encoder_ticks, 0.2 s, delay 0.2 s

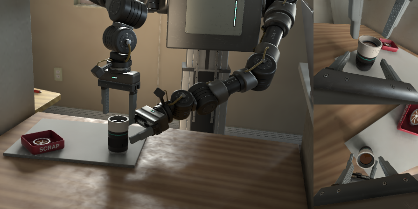R joints 100 22 -116 60 -75 19 151, 650 -294 931, 0 0 -100, -39 -92 0, 74. L joints 56 -13 -87 50 3 -12 -121, 638 -276 862, 57 -77 -28, -80 -59 0, 90. Torso joints 720. Camera 1858 -143 1351, -95 -3 -31, -5 100 4
3191,2299,730,2733,1190,2266,3771,74,2681,1899,1061,2612,2086,1915,676,90,720

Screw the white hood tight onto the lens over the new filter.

3255,2386,750,2949,1220,2166,3677,74,2649,1995,1049,2839,2138,1733,653,90,720
